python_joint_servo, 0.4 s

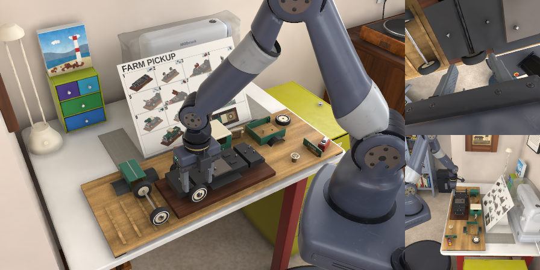R joints -10 40 102 0 37 46, 450 68 104, 1 0 -100, -59 -81 -1, 58. Torso joints 534. Camera 149 732 822, 31 -73 -61, -92 -39 0
arm.servo_j([-0.170, 0.700, 1.784, 0.006, 0.650, 0.801])
arm.gripper.move(0.058)
torso.move(0.534)

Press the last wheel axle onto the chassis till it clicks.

arm.servo_j([-0.279, 0.753, 1.612, 0.004, 0.769, 0.911])
arm.gripper.move(0.066)
